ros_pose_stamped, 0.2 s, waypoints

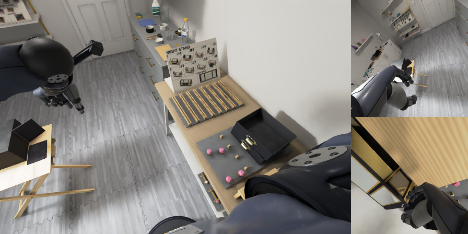R 97 -556 209, 19 -98 -1, -5 0 -100, 39, tips 15 20 125, 24 74 126, 6 74 126, -10 40 66, -21 39 60. L 529 100 475, 0 1 -100, -87 -50 0, 29, tips 15 -25 124, 24 -68 125, 7 -69 125, -10 -40 66, -21 -39 60. Base. Head -25 52. Camera 118 -33 826, 56 -26 -79, -43 -90 0
right_pose: {position: {x: 0.0972, y: -0.5559, z: 0.2093}, orientation: {x: -0.085, y: 0.706, z: -0.702, w: 0.052}}
right_gripper: {position: 0.0385}
right_thumb: {thumb_x: 0.0153, thumb_y: 0.0203, thumb_z: 0.1248}
right_index: {index_x: 0.0238, index_y: 0.0735, index_z: 0.1258}
right_middle: {middle_x: 0.0064, middle_y: 0.0742, middle_z: 0.1256}
right_ring: {ring_x: -0.0097, ring_y: 0.0404, ring_z: 0.0661}
right_little: {little_x: -0.0213, little_y: 0.0393, little_z: 0.0598}
left_pose: {position: {x: 0.5293, y: 0.1002, z: 0.4753}, orientation: {x: -0.866, y: 0.499, z: 0.003, w: 0.001}}
left_gripper: {position: 0.0287}
left_thumb: {thumb_x: 0.0146, thumb_y: -0.0248, thumb_z: 0.1244}
left_index: {index_x: 0.0235, index_y: -0.0683, index_z: 0.1255}
left_middle: {middle_x: 0.0065, middle_y: -0.0686, middle_z: 0.1255}
left_ring: {ring_x: -0.0096, ring_y: -0.0403, ring_z: 0.0657}
left_little: {little_x: -0.0215, little_y: -0.0389, little_z: 0.0595}
base: {forward: 0.0000, left: 0.0000, turn_left: 0.000}
head: {pan: -0.443, tilt: 0.907}

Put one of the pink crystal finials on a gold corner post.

right_pose: {position: {x: 0.1376, y: -0.5285, z: 0.2077}, orientation: {x: -0.086, y: 0.777, z: -0.622, w: 0.041}}
right_gripper: {position: 0.0416}
right_thumb: {thumb_x: 0.0154, thumb_y: 0.0185, thumb_z: 0.1247}
right_index: {index_x: 0.0238, index_y: 0.0749, index_z: 0.1257}
right_middle: {middle_x: 0.0063, middle_y: 0.0756, middle_z: 0.1258}
right_ring: {ring_x: -0.0098, ring_y: 0.0404, ring_z: 0.0660}
right_little: {little_x: -0.0211, little_y: 0.0393, little_z: 0.0598}
left_pose: {position: {x: 0.5297, y: 0.1005, z: 0.4751}, orientation: {x: -0.866, y: 0.499, z: 0.003, w: 0.001}}
left_gripper: {position: 0.0290}
left_thumb: {thumb_x: 0.0147, thumb_y: -0.0249, thumb_z: 0.1244}
left_index: {index_x: 0.0235, index_y: -0.0681, index_z: 0.1254}
left_middle: {middle_x: 0.0064, middle_y: -0.0683, middle_z: 0.1254}
left_ring: {ring_x: -0.0096, ring_y: -0.0402, ring_z: 0.0653}
left_little: {little_x: -0.0214, little_y: -0.0390, little_z: 0.0595}
